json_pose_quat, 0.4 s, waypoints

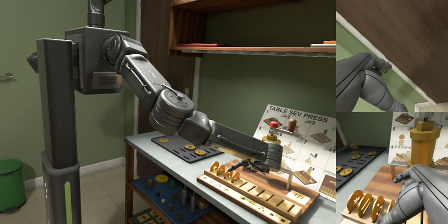R 370 -502 942, -5 71 -70, 100 8 0, 57, tips 13 -8 104, 13 87 104, 5 36 62, -8 34 56, -18 33 50. L 293 608 1241, 31 14 -94, -85 -40 -34, 81, tips 13 10 103, 18 -89 104, 3 -90 105, -11 -90 102, -24 -88 86. Base. Camera -287 -917 1304, 60 76 -24, 79 -60 6
{"right": {"position": [0.370, -0.502, 0.942], "rotation": [0.285, -0.626, -0.676, -0.264], "gripper": 0.057, "thumb": [0.013, -0.008, 0.104], "index": [0.013, 0.087, 0.104], "middle": [0.005, 0.036, 0.062], "ring": [-0.008, 0.034, 0.056], "little": [-0.018, 0.033, 0.050]}, "left": {"position": [0.293, 0.608, 1.241], "rotation": [0.145, -0.830, 0.530, -0.093], "gripper": 0.081, "thumb": [0.013, 0.010, 0.103], "index": [0.018, -0.089, 0.104], "middle": [0.003, -0.090, 0.105], "ring": [-0.011, -0.090, 0.102], "little": [-0.024, -0.088, 0.086]}, "base": [0.000, 0.000, 0.000]}

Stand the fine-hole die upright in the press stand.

{"right": {"position": [0.370, -0.502, 0.947], "gripper": 0.060, "thumb": [0.012, -0.010, 0.103], "index": [0.013, 0.088, 0.104], "little": [-0.018, 0.033, 0.049]}, "left": {"position": [0.293, 0.608, 1.242]}}
